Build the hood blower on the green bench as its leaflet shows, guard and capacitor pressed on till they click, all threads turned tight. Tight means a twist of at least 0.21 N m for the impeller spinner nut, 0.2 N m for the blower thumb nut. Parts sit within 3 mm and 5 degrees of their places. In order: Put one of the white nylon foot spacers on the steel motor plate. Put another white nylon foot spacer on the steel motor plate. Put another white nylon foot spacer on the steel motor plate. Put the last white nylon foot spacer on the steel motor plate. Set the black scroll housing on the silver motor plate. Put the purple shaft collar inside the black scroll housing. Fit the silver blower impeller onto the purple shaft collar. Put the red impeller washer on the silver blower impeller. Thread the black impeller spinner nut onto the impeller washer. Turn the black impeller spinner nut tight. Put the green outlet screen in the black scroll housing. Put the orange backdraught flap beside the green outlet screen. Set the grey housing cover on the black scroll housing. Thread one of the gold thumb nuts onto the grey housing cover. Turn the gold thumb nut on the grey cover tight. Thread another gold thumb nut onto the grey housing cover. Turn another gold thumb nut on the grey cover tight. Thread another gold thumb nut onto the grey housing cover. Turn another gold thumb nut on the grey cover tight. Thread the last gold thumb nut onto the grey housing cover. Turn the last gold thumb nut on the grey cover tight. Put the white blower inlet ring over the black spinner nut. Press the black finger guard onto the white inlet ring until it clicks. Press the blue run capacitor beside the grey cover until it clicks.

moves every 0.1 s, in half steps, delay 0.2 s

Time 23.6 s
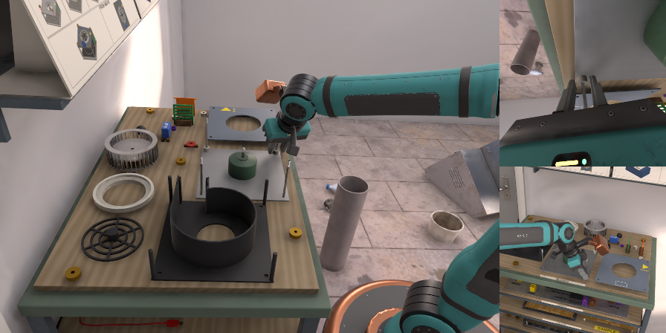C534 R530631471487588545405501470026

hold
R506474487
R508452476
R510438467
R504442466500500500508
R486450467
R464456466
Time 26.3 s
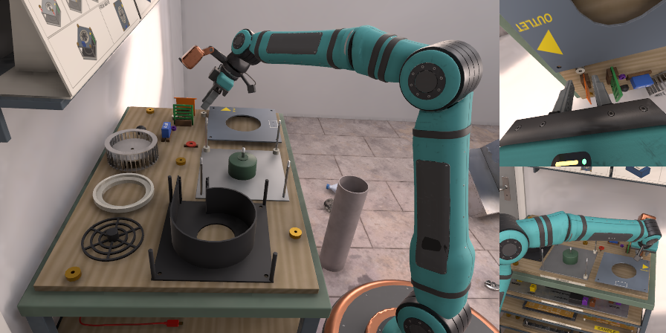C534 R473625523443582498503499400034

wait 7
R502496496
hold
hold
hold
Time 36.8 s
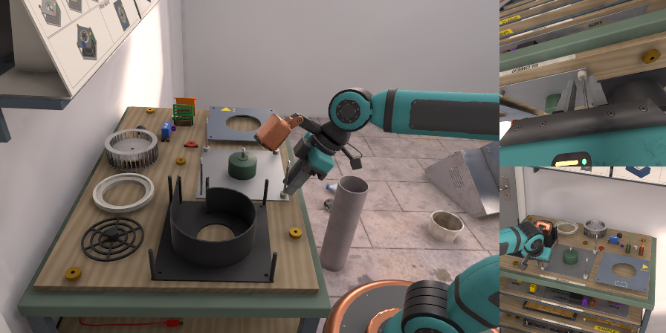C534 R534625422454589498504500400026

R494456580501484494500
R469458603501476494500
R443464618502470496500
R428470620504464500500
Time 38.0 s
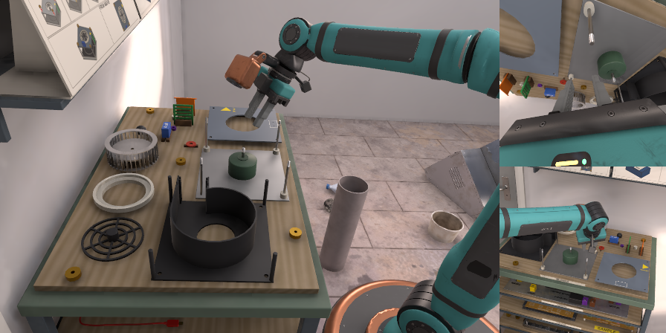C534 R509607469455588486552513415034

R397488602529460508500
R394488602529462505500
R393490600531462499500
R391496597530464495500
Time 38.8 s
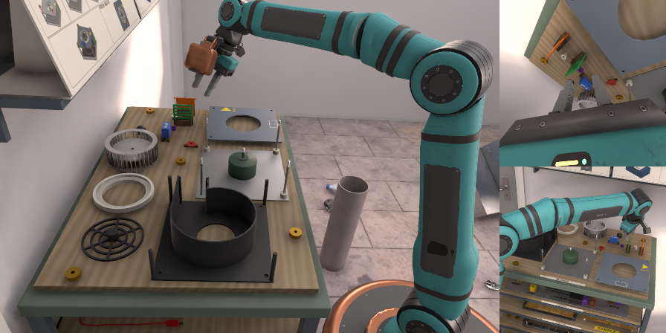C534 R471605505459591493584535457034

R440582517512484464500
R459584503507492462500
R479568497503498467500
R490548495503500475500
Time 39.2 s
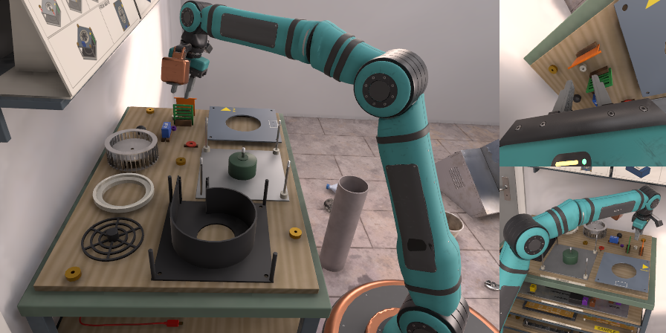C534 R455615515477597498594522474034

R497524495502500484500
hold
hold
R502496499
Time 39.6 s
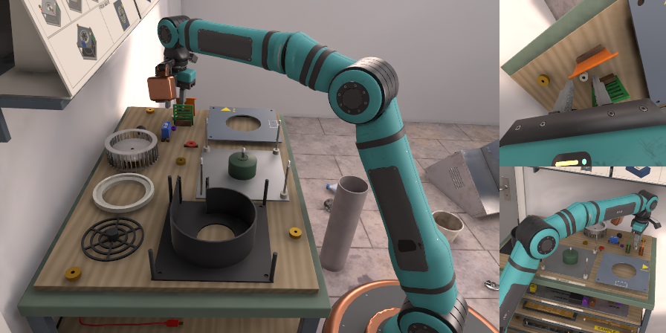C534 R452626514494600500597506475034

hold
hold
hold
hold
hold
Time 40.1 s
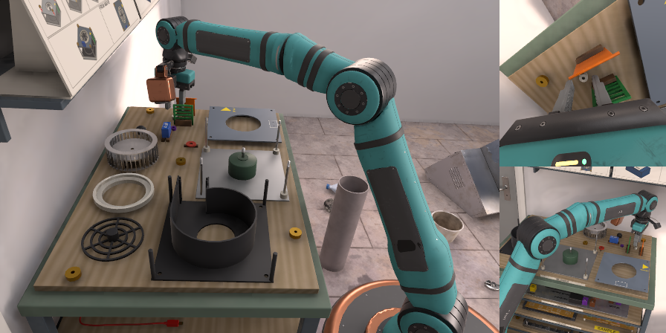C534 R452626514495600500597505475034

R502496496
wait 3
R501514494501500497500
R500532493500502493500
R500540493499502491500
R501534497500500493500
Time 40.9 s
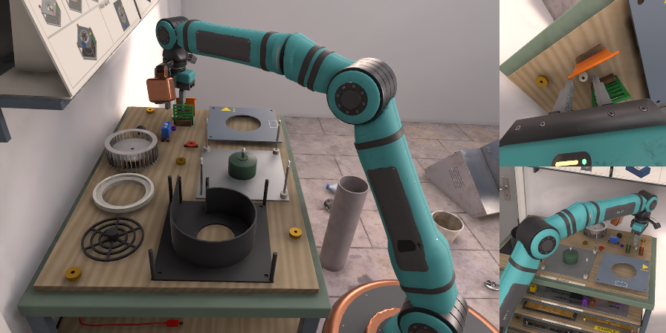C534 R452627514496600500597504475034

R503518498
hold
hold
hold
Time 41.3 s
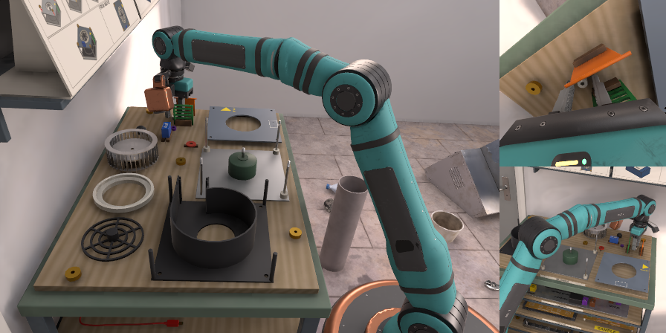C534 R452633514500600500597500475034

R502498499500500500479
hold
R502496499
R502496499500500500494
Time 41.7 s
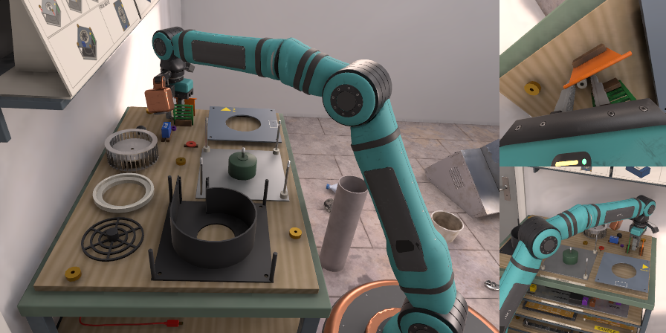C534 R452633513500600500597500475020

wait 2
R492480498499500510500
R480462499500500522500
R461436494498500542500
R446422483498500556500
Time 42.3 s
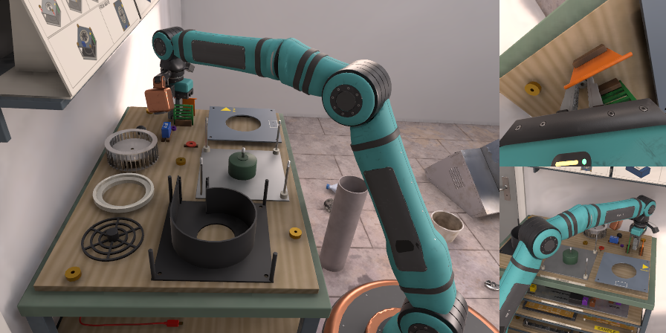C534 R451633514499600500597501475017

R451418458497500562500
R472422430499500558500
R503436401499500546500
R528452377498502534500
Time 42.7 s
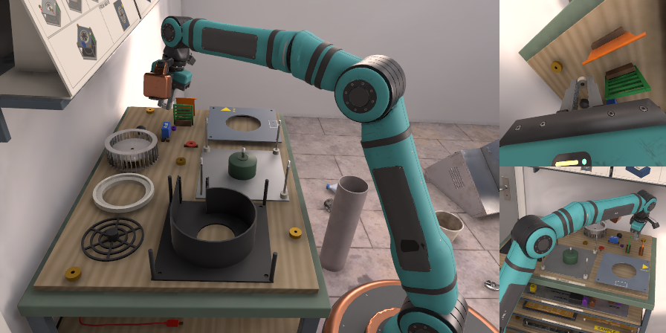C534 R443622511471596498593528475017

R545472364498504518500
R555488360495508503500
R559502359490516485500
R560514361487526473500
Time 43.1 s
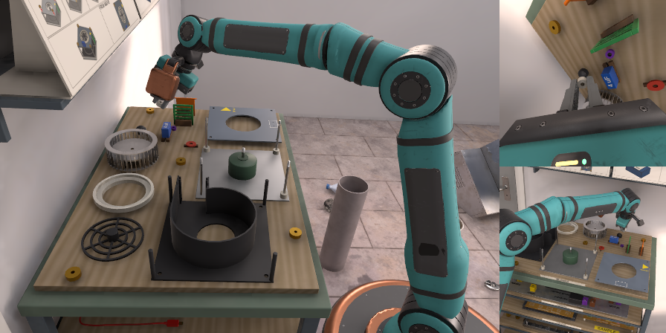C534 R446613492450586499584548473017

R557524360485534462500
R556530362486538457500
R551538362488538453500
R546544368493538452500
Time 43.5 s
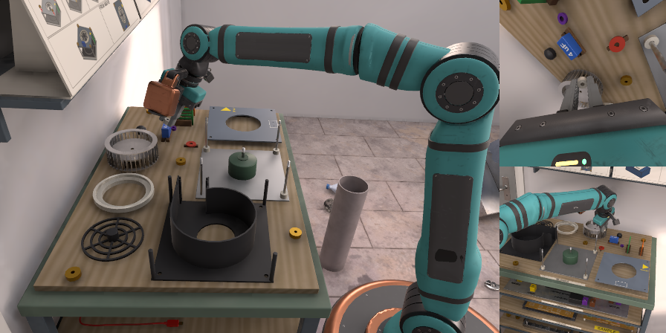C534 R456615468461592499584535459017

R537548383496534457500
R528550403498526463500
R520544432498518475500
R512532456499510484500
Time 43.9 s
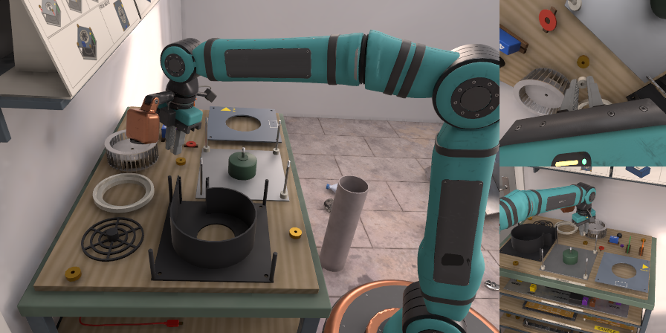C534 R464624442490599501577508437017

R508516478499506491500
R503506491
hold
hold
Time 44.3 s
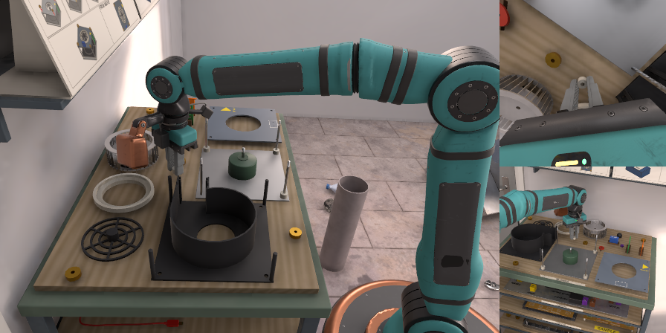C534 R466629435499600501574501432017

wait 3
R502500499
R502504499
R502508499
R502512499
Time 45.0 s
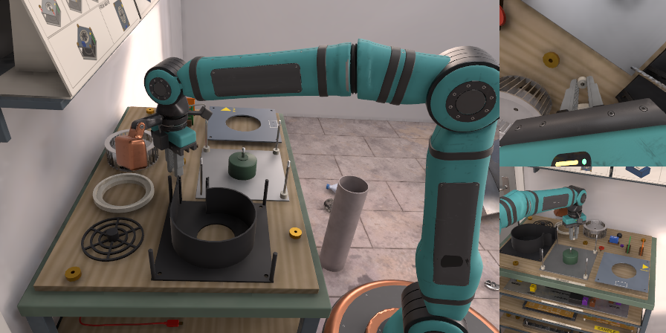C534 R466630435500600500573500432017

R502512499
R502512499
R502508499
hold
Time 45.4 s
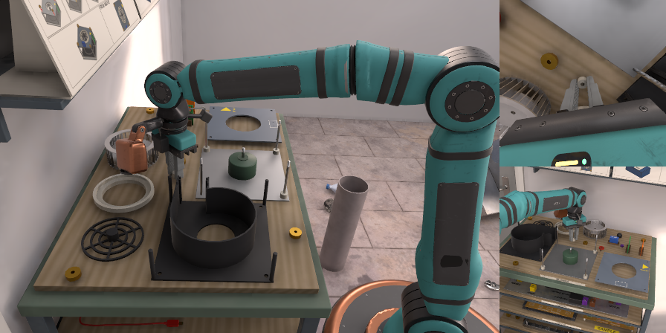C534 R466632435500600500573500432017

hold
hold
R502496499500500500510
R502496499500500500509
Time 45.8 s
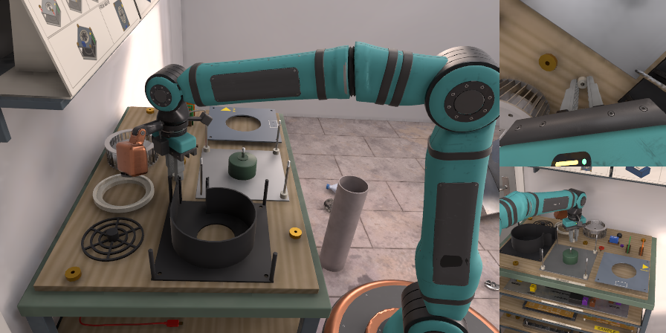C534 R466633435500600500573500432017

hold
R502498499
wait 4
R502482499
R502468499498500504508
R502464499485500514500
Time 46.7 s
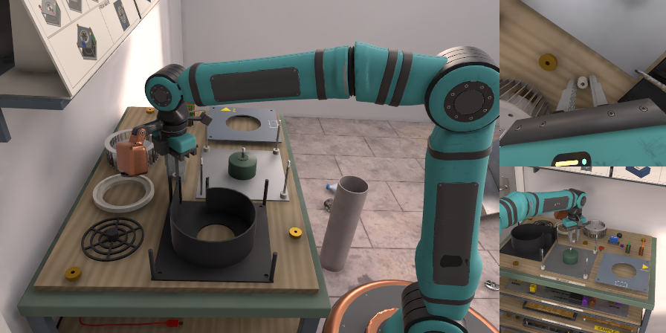C534 R466633435500600500573500432026

R501472497472500527500
R501478497458500539500
R500478496453500545500
R501480497458500539500
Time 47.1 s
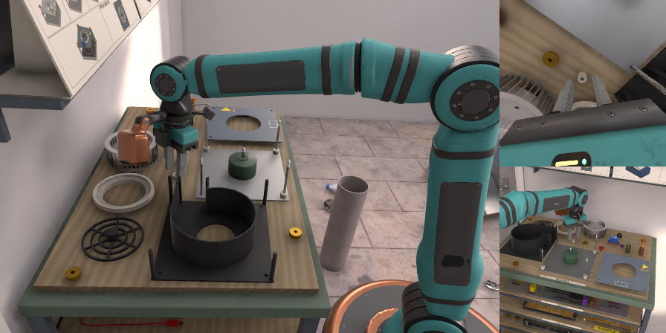C534 R466629435493600493573500432034

R500484500469500530500
R500490500482500516500
hold
hold
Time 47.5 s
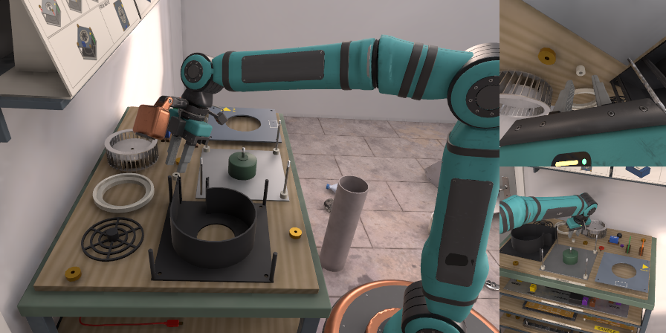C534 R466626434471590469573500432034

hold
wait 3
R502516496
R502534496
R502542496
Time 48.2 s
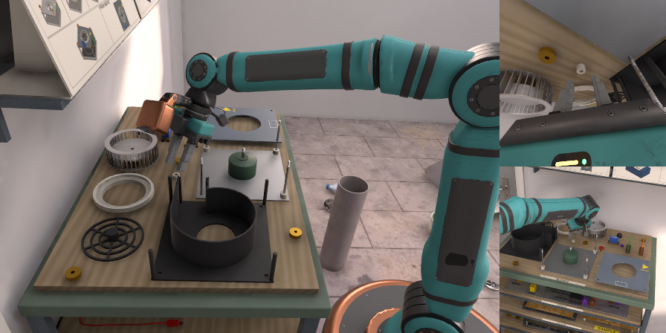C534 R466625434468588465573500432034

R501532497
R502518499
hold
hold
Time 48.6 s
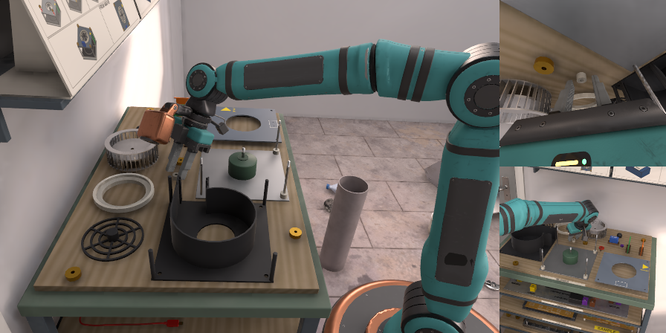C534 R466631434468588465573500432034

hold
R502498499501498502479
hold
hold
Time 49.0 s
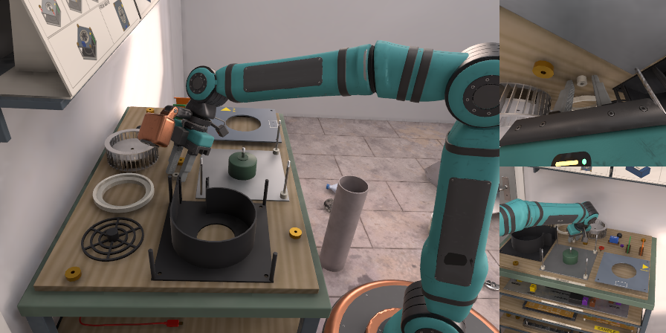C534 R466632434468588465573500432034

hold
hold
R501496497500500500494
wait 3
R507474496500494500500
R511448491500484500500
R521412481500462500500
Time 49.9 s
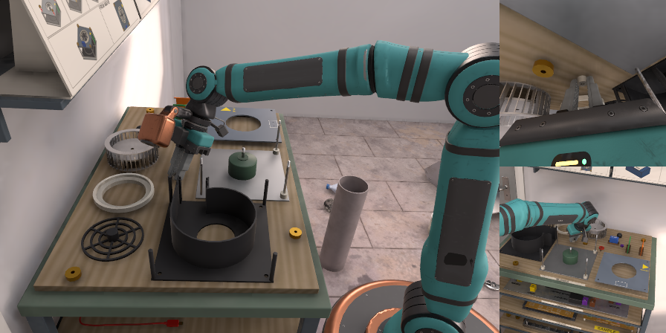C534 R465632434468588465574500433017

R533390469499440498500
R546378456499422498500
R556382447499416498500
R565408442499424498500
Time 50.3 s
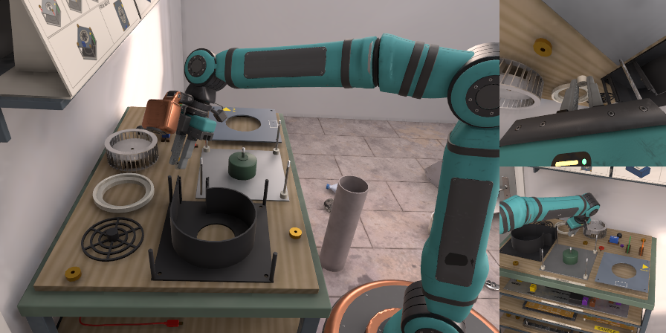C534 R468620432475588460585501448017

R567438445499438498500
R558472453499458498500
R542494466500472500500
R523504480
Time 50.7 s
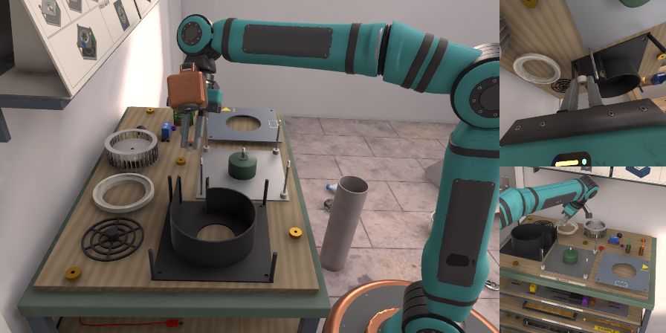C534 R478603423495588453600501491017

hold
R505500497
R503498498
hold
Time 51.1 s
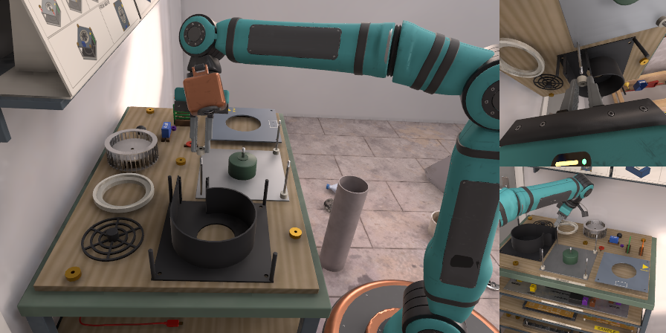C534 R483603418501588453600501504017

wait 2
R502500499
R502504499
R503508501
R503510501
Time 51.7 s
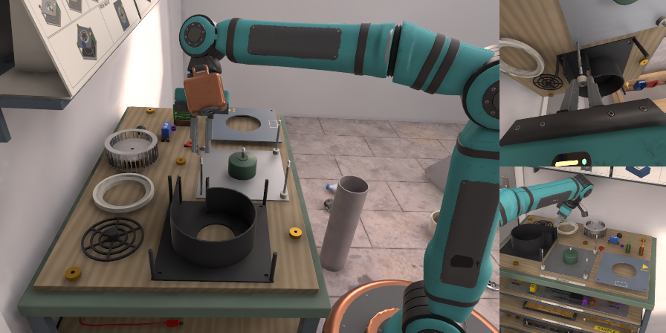C534 R484603418501588453600500504017

R502510499
R502510499
R502510499
R502508499
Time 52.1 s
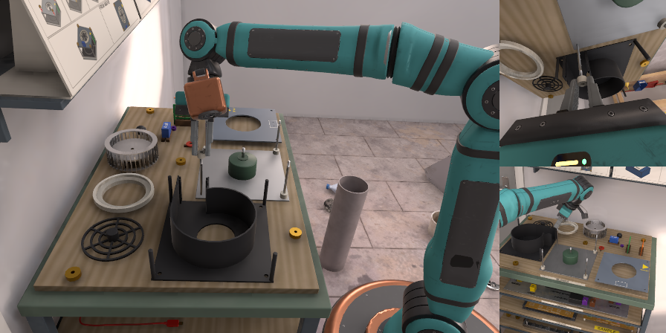C534 R484605418501588453600500504017

R502506499
hold
R503500498
hold
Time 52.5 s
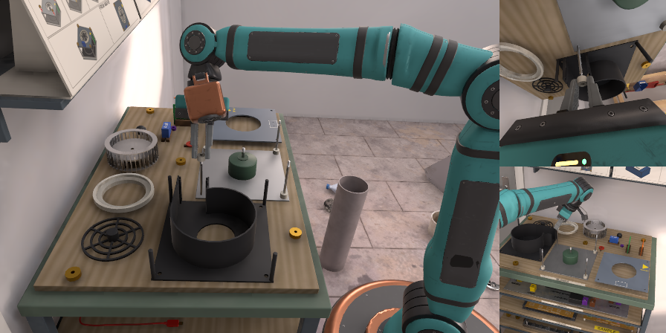C534 R484607418501588453600500504017

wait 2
R502522499
R502548499
R501574497499500498500
R502584499
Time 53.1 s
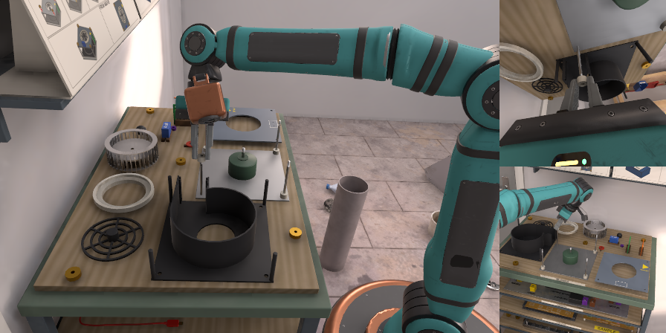C534 R484608418501588453600501504017

R502584499
R503578498
R503558498
R502538499
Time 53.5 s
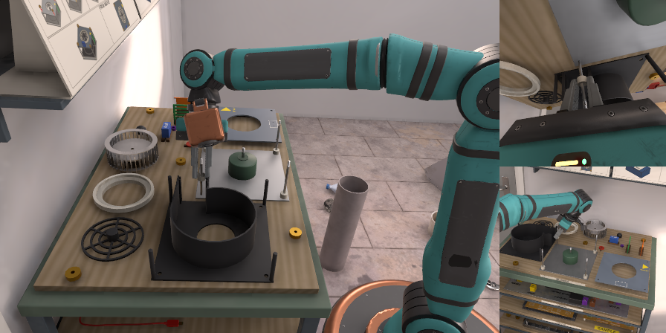C534 R484622418502588452600500504017

R502518499
hold
hold
hold
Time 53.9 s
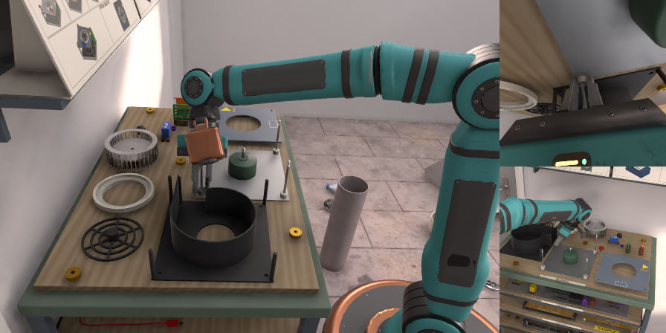C534 R484631418502588453600500503017

R502498499501500502510
R502498499501500502509
hold
hold
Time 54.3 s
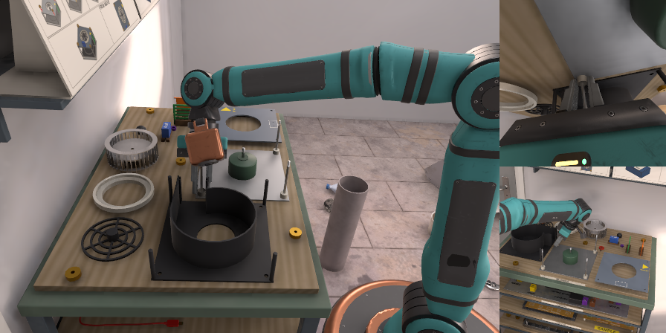C534 R484631418502588453600500503027

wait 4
R502498499
hold
hold
R500474512
R501452523
R501432535
R498428537
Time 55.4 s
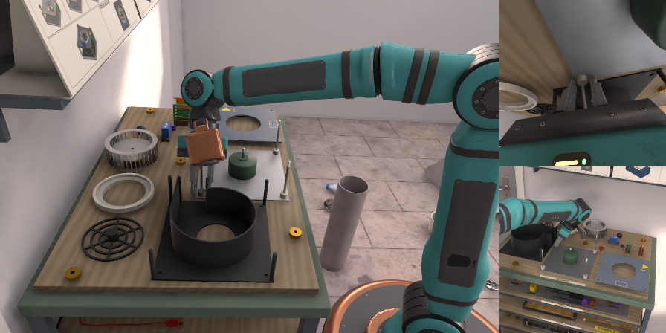C534 R484631419501588453600500504026

R480428532504500500500
R462432522512500500500
R443438496521500499500
R439444468526500500500
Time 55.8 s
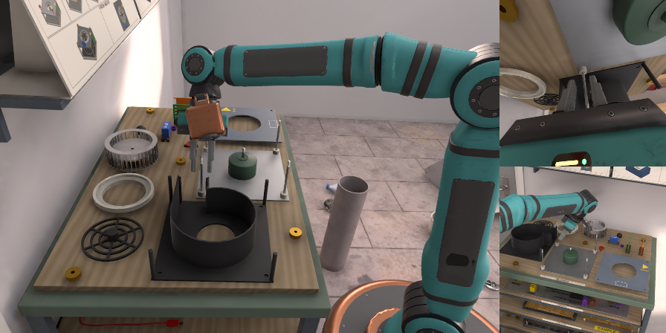C534 R483619425501588453600500503026

R448458427532500501500
R466470396537500502500
R490486373540500503500
R505498368540500503500
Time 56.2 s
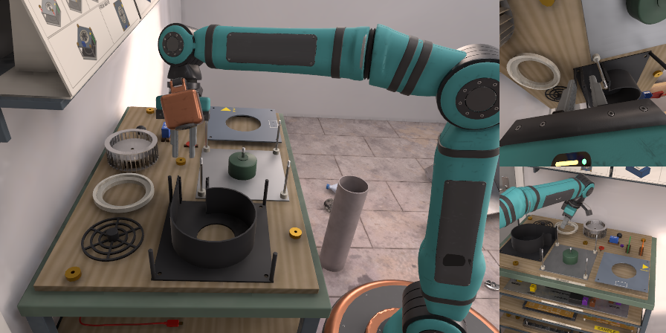C534 R472609421502594466600499503026

R515510379535500503500
R515516398528500503500
R512520426518500502500
R506520451510500501500
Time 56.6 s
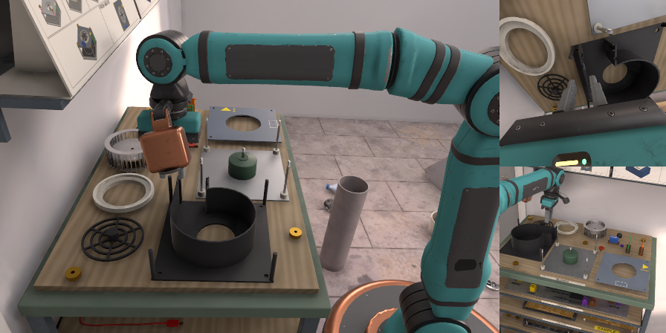C534 R471608399501600490600499503026

R505512475
hold
hold
hold
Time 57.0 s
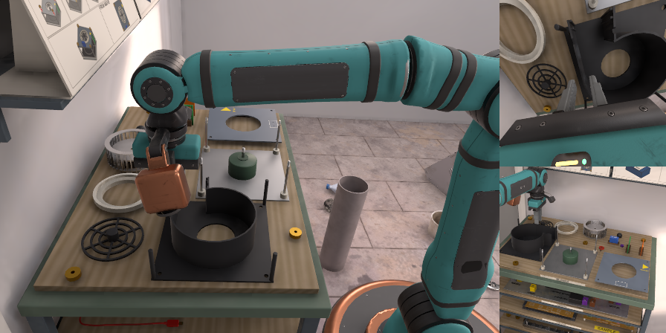C534 R473612389500600500600500503026

hold
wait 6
R501518502501500502500
R501538502
R501556502
